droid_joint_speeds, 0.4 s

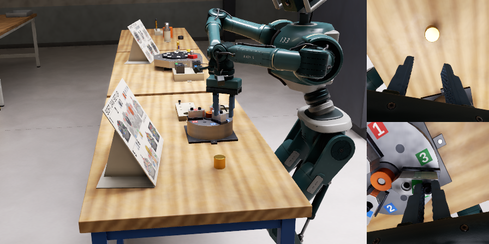R joints 109 29 -114 119 -81 70 99, 363 -86 123, 0 0 -100, -26 -97 0, 12. L joints 115 67 -109 115 100 -90 106, 400 308 197, 1 1 -100, 87 -50 0, 42. Torso joints 372. Base. Camera 671 1836 692, -8 -94 -32, -100 9 -2

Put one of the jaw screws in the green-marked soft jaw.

[0.00, 0.00, 0.00, 0.00, 0.00, 0.00, 0.00, 0.78, 0.00, 0.00, 0.00, 0.00, 0.00, 0.00, 0.00, 0.62, 0.000, 0.000, 0.000, 0.000]
